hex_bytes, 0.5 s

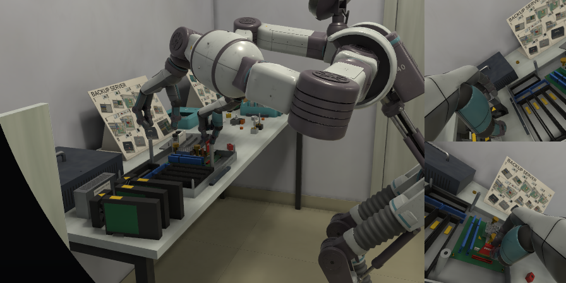R -25 447 1501, -8 100 5, -84 -10 54, 0, tips 21 49 153, 25 69 155, 9 55 79. L -161 309 1228, -1 100 0, 92 1 -39, 63, tips 22 -17 153, 30 -99 154, 6 -100 154. Base. Camera 1325, -1 29 96, 100 4 0

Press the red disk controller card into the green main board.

7FD7F3867800800800FFF800800800800800800800800800800800800800800800796800800800800800800800800800800800800
